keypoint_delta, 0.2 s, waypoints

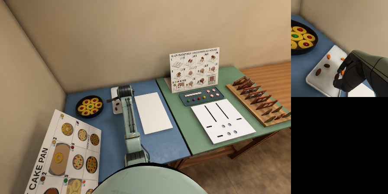R -150 714 594, 2 100 3, -24 -2 97, 12, tips 20 33 149, 21 76 150, 8 52 86, -13 48 76. Base. Camera 766, 0 74 67, 100 0 0

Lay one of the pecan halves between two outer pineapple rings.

R466491503513500508511500498t500503499i500498499m500500501r500500500 B500500500
